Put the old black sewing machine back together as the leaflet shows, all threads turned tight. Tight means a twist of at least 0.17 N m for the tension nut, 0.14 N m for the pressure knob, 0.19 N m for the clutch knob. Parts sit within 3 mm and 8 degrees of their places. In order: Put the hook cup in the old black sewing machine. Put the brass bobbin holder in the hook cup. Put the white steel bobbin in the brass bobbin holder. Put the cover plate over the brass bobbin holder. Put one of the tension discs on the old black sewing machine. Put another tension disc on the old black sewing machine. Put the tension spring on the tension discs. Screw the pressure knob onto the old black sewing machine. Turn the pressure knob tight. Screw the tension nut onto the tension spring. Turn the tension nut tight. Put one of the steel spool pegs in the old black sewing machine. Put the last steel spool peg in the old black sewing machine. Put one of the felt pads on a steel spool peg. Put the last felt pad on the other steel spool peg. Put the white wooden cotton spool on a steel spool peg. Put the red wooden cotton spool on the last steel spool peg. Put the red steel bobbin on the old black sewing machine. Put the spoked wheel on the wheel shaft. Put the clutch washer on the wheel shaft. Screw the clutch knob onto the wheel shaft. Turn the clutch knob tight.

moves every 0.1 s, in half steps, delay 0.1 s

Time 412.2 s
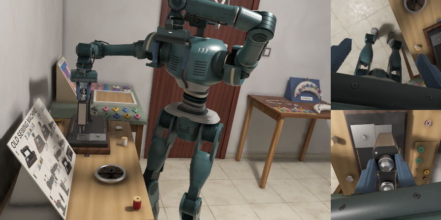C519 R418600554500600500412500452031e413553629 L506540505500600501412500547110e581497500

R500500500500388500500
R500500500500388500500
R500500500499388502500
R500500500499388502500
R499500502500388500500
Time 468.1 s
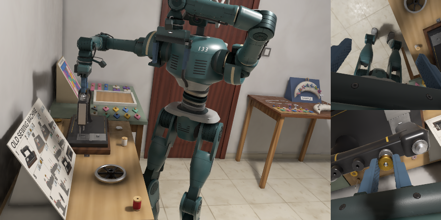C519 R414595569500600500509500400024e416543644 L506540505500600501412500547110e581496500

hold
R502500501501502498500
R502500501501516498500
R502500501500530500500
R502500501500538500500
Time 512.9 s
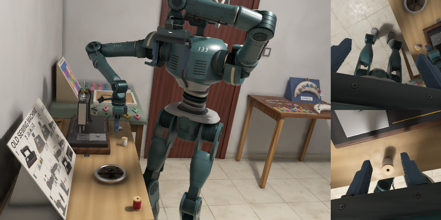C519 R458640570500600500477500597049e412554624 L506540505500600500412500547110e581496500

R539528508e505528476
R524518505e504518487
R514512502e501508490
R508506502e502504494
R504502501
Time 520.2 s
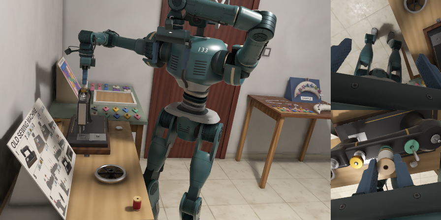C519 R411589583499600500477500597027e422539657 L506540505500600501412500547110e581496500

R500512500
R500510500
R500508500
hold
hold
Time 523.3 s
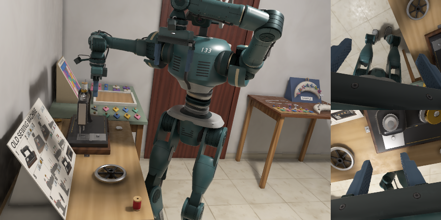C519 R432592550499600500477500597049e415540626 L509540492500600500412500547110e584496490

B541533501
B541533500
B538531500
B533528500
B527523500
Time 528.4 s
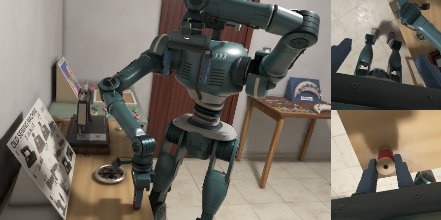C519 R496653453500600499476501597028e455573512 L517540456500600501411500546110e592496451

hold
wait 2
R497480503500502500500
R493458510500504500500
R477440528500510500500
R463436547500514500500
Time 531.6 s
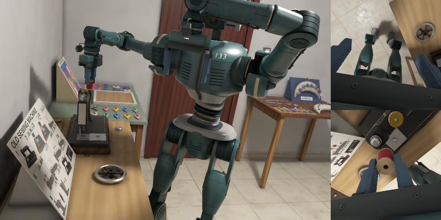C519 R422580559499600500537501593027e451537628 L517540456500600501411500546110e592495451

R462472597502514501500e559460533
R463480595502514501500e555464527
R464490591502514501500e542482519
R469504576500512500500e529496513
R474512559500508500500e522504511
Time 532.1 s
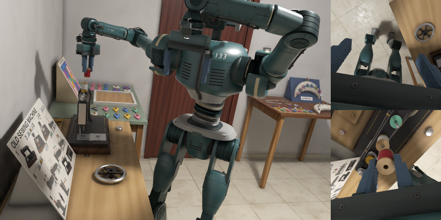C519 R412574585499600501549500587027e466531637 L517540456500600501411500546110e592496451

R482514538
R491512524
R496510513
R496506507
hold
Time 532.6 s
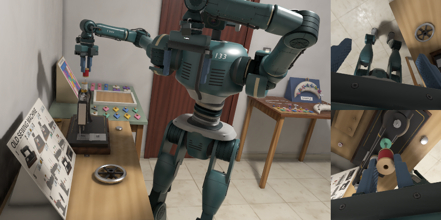C519 R408577595499600501552500585027e470531638 L517540456500600501411500546110e592496451

hold
hold
R501502498
R501508498
R500510500
R500510500
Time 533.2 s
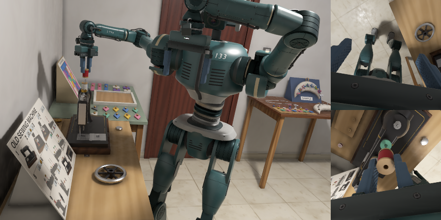C519 R407578595499600501552500585027e469531638 L517540456500600501411500546110e592496451

R500510500
R500512500
R500514500
R498500501
R498500501
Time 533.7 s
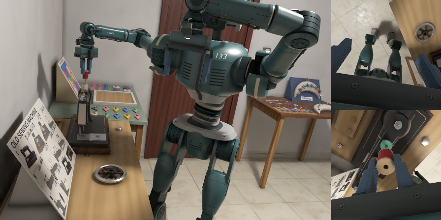C519 R408580595499600500552500585027e470532638 L517540456500600501411499546110e592495451

hold
R502500501
hold
hold
hold
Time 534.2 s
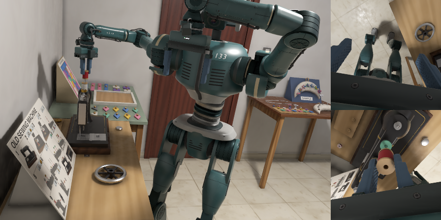C519 R407580595499600501552500585027e470531638 L517540456500600501411500546110e592496451

R500502500
R500504500
R500506500
R500506500
R500506500
R500506500
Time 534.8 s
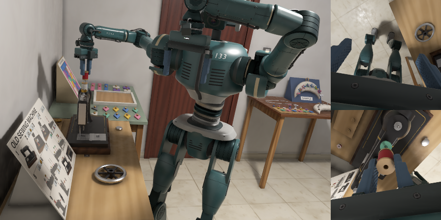C519 R407581595499600501552500585027e470531638 L517540456500600500411500546110e592496451

R500506500
R500506500
R500506500
R500506500
R500506500
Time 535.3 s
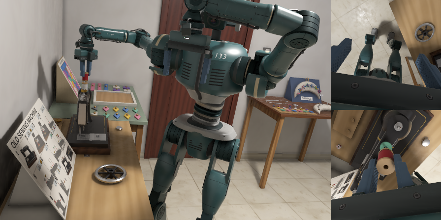C519 R407583595499600501552500585027e470532639 L517540456500600501411500546110e592496451

R500506500
R500506500
R500506500
R500506500
R500506500
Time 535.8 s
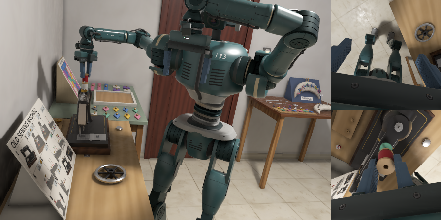C519 R407584595499600501552500585027e470532639 L517540456500600501411500546110e592496451

R500506500
R500506500
R500506500
R500506500
R500506500
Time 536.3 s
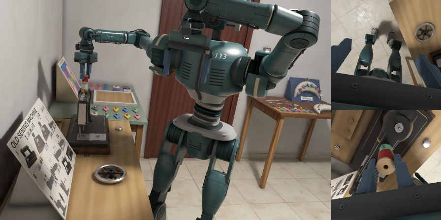C519 R407586595499600501552500585027e470532639 L517540456500600501411500546110e592496451

R500506500
R500506500
R500506500
R500506500
R501506498
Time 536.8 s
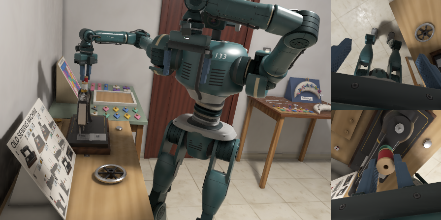C519 R407588595499600501552500585027e470532639 L517540456500600501411500546110e592496451

R501506498
R500506500
R500506500
R500506500
R500506500
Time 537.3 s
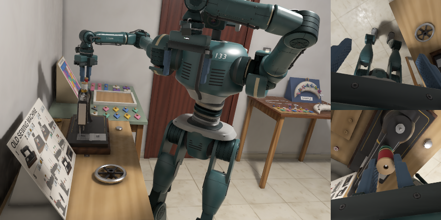C519 R407589595499600501552500585027e470532639 L517540456500600501411500546110e592496451

R500506500
R500506500
R500506500
R500506500
R500506500
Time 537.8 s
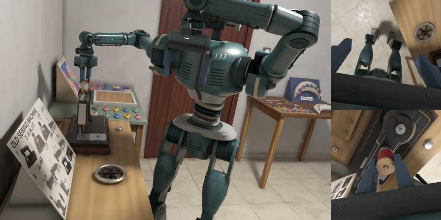C519 R407591595499600501552500585027e470533639 L517540456500600501411500546110e592496451

R500506500
R500506500
R500506500
R500508500
hold
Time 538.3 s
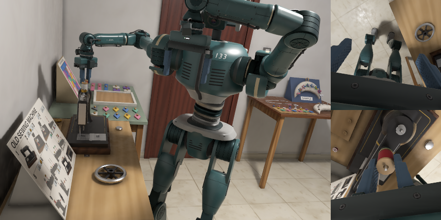C519 R407592595499600501552500585027e470533639 L517540456500600501411500546110e592496451

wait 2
R500506500
hold
R501506498
R498506499
hold
R498506501
R499508502
R499506504
R501506502
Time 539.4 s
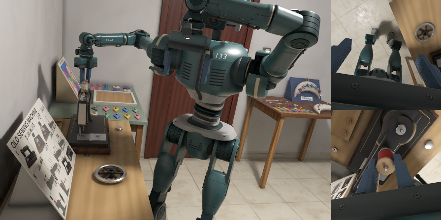C519 R407592595499600501552500585027e470533639 L517540456500600501411500546110e592496451

hold
R503508503
hold
R504506499
hold
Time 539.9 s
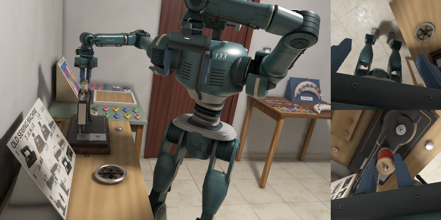C519 R407592595498600500552501585027e470533639 L517540456500600501411500546110e592496451

R502508499
R501508498
R501506496
R499506496
R497506497
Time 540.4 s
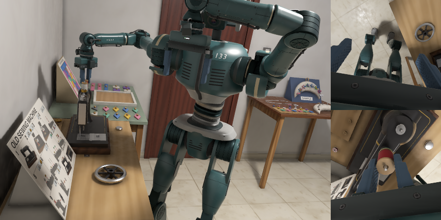C519 R408592595499600501552500585027e470532639 L517540456500600500411500546110e592496451

R495508496
hold
R494506500
hold
R495506503
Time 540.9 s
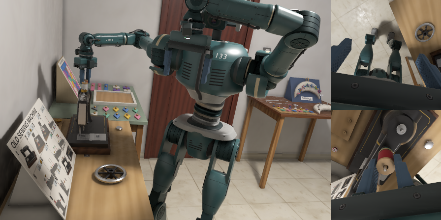C519 R407592595500600501552499585027e469532638 L517540456500600500411500546110e592496451

R494506505
R496506505
R498508508
R500506508
hold
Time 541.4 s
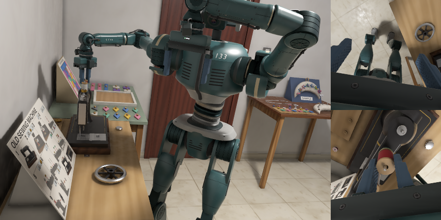C519 R407592595500600500552500586027e469532638 L517540455500600501411500546110e592496451

R502508507502502501500
R504508507
R506508506
R507506504
R507508504
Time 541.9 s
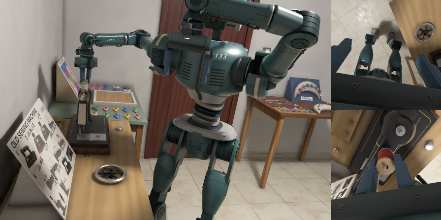C519 R407592596498600500552501585027e471532639 L517540455500600501411500546110e592496451

R508508502
R507506498
R507508498
R507508498
R506506495
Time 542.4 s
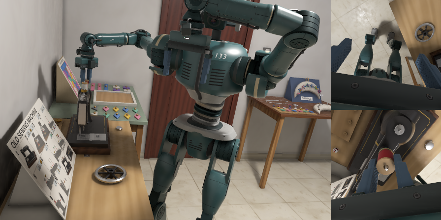C519 R408592596498600501552500585027e471532639 L517540456500600501411500546110e592496451

R504506493
R502508492
R502506492
R498506491
hold
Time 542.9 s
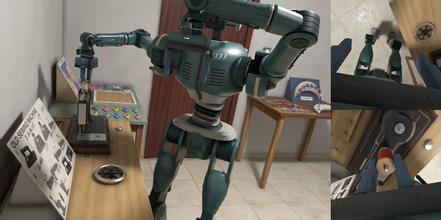C519 R408592595498600502553499585027e470532639 L517540456500600500411500546110e592496451

R497506491
R494506492
R494506494
R494506494
R492506493
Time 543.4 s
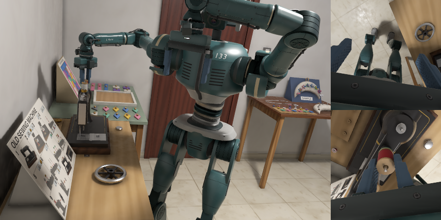C519 R408592595500600502553498585027e469532638 L517540456500600500411500546110e592496451

R491506495
R490506497
R490506497
R490506499
R489506501
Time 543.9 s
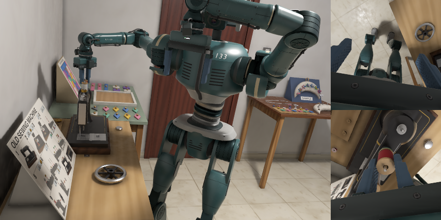C519 R407592595501600502553498585027e468532638 L517540456500600500411500546110e592496451

hold
R493506504
hold
R494506505
R496506507
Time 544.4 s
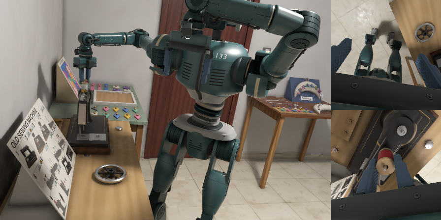C519 R407592595500600501552499585027e468532638 L517540456500600501411499546110e592496451

R498508508
R500506508
R502506509
R502508507
R504508507
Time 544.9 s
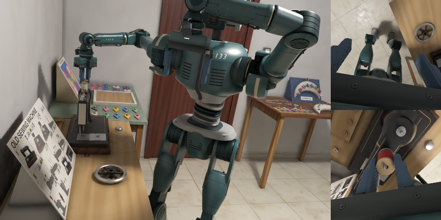C519 R407592596499600500552501585027e470532639 L517540455500600501411500546110e592496451

R506508506
R509506505
R509508505
R508508502
R508506500
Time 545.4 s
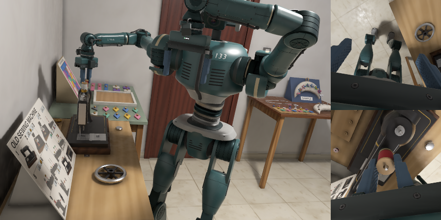C519 R408592596498600500552501585027e471532639 L517540456500600501411500546110e592496451

R508508500
R509508498
R509506497
R508506494
R506508494
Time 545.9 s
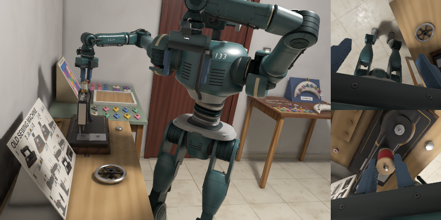C519 R408592596497600501552501585027e471531639 L517540456500600501411500546110e592496451

hold
R504506493
R503506490
R501506490
hold
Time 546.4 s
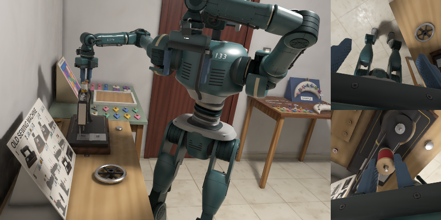C519 R408592595498600502553499585027e470531639 L517540456500600500411500546110e592496451

R498506491
R497506491
R495506490
R494506494
hold
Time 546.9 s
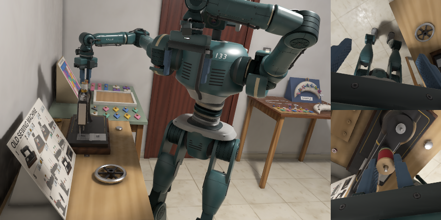C519 R408592595499600503553498585027e469531638 L517540456500600500411500546110e592496451

R495506496
R494506498
R494506500
R496506501
R498506501
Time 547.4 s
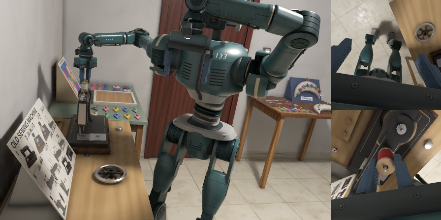C519 R407592595500600501552499585027e469531638 L517540456500600501411500546110e592496451

R498506501499502502500
R498506501499504502500
R497506503500500500500
R499506504500494500500
hold
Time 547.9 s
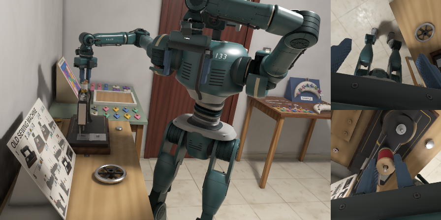C519 R407592595500600501553500585027e469531638 L517540456500600501411500546110e592496451

R501508502
R501508504500504500500
R499506504500508500500
R501506502500504500500
R501508502502496501500
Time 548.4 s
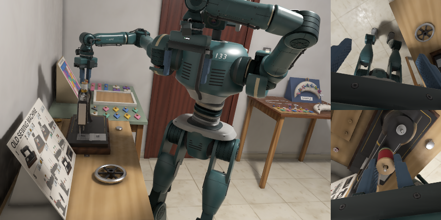C519 R407592595499600500553500585027e470531638 L517540456500600501411500546110e592496451

R499508502502492499500
R499506502501496498500
R501506502500504500500
R499506502500508500500
R499508504
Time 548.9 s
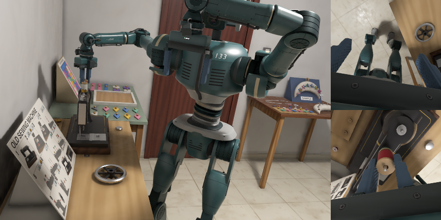C519 R407592595499600500552500585027e470531639 L517540456500600501411500546110e592496451

R499506504501498498500
R501506502500494500500
hold
R501508504502500501500
R501508504502506499500
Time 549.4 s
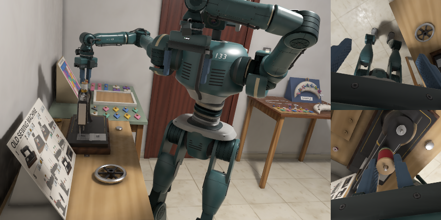C519 R407592595499600500551501586027e470531639 L517540456500600501411500546110e592496451

R501506502501506498500
R504506501501500498500
R504508501500494500500
hold
R502506501501500498500
